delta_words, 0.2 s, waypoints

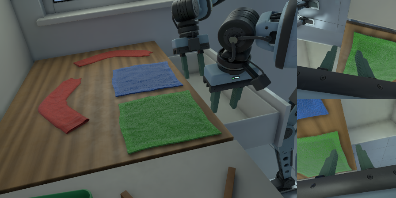R 117 351 731, 7 93 -35, 98 0 20, 42. L 159 347 521, -4 98 20, -98 0 -19, 42. Base. Camera 1225, -5 51 86, 99 10 0

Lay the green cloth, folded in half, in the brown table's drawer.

R left 3 down 2 tipaway 0 L left 3 down 2 near 1 tipaway 0 B529499498
